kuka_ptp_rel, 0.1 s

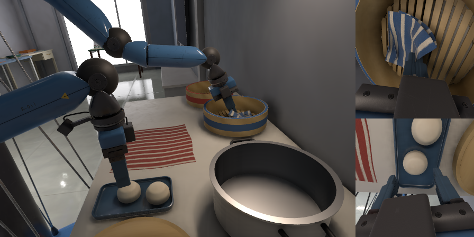R joints -18 -10 114 0 -105 0, 356 -124 84, 0 0 -100, 32 -95 0, 68. L joints 2 34 49 0 -60 -91, 706 231 60, 38 0 -92, -92 -2 -38, 3. Torso joints 713. Base. Camera 512 -518 390, -3 91 -42, 100 -1 -9

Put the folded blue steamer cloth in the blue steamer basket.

L: PTP_REL {A1 0.01, A2 -0.60, A3 0.25, A4 0.02, A5 -0.06, A6 0.08}
L: GRIP(21.7)
